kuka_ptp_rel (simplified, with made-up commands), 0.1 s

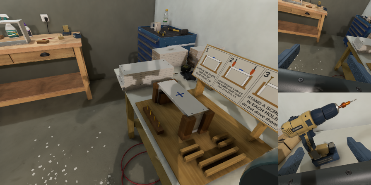R joints -43 42 57 86 -6 -20 -105, 222 -841 134, 49 -86 -15, -87 -47 -18, 100. L joints 19 47 19 142 -128 82 24, 445 301 344, 94 -19 -30, -19 -98 3, 110. Torso joints 388. Base. Head -22 36. Camera 111 -33 512, 76 -30 -58, -37 -93 0

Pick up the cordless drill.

R: PTP_REL {A1 0.31, A2 1.77, A3 -1.43, A4 -2.42, A5 0.26, A6 1.75, A7 0.09}
